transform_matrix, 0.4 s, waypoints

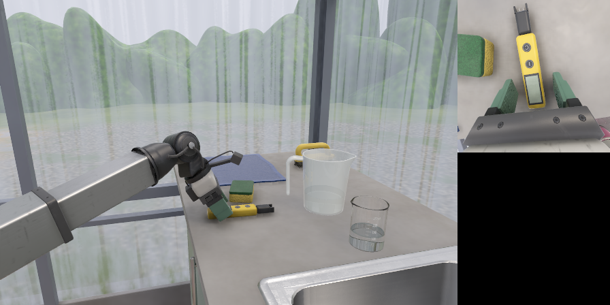R 782 -246 936, 33 -39 -86, -76 -65 0, 64. Camera 152 -662 1288, 82 51 -27, 53 -85 -2
matrix: 0.562 -0.759 0.330 0.782 -0.653 -0.652 -0.386 -0.246 0.508 0.002 -0.861 0.936; gripper: 0.064

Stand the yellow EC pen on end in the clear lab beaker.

matrix: 0.563 -0.758 0.328 0.782 -0.651 -0.652 -0.389 -0.246 0.509 0.006 -0.861 0.933; gripper: 0.024
